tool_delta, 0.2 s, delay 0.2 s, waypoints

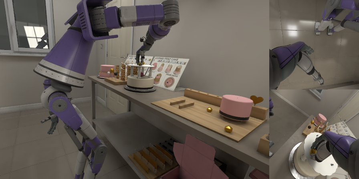R 44 65 1102, 1 100 -1, -52 1 85, 16, tips 14 31 124, 24 62 125, 6 62 125, -10 40 60. L -600 545 940, -22 40 -89, -25 -90 -35, 96, tips 15 12 123, 21 -106 124, 4 -106 125, -13 -107 122. Base. Camera 1079, 1 24 97, 100 -6 0

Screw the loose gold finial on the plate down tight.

R502501500500501565485t503516495i499493498m499492497r500502496 L500501499500500500500 B500500500
